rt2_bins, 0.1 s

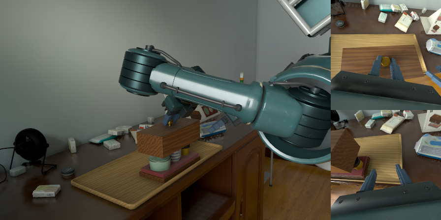R 460 -217 103, 75 17 -64, 22 -97 0, 54. L 510 7 180, 65 -21 -73, -30 -95 0, 25. Base. Camera -59 784 438, 59 -78 -22, -80 -59 -4

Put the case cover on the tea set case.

0 128 128 128 128 128 128 131 128 128 122 128 128 128 220 128 128 128
